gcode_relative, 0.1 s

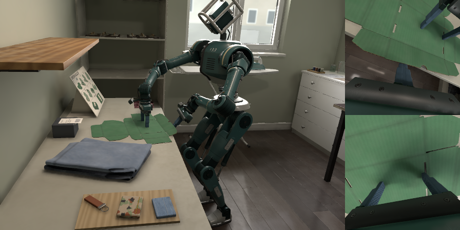R 501 -22 15, 0 0 -100, 2 -100 0, 100. L 342 79 16, 57 -20 -80, 1 -97 25, 0. Base. Camera 856 1467 600, -32 -89 -33, -95 32 4

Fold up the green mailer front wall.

T1 G91 G1 X0.0 Y0.0 Z0.0 A0.0 B0.0 C0.0 S100.0
T2 G91 G1 X7.4 Y-0.2 Z7.5
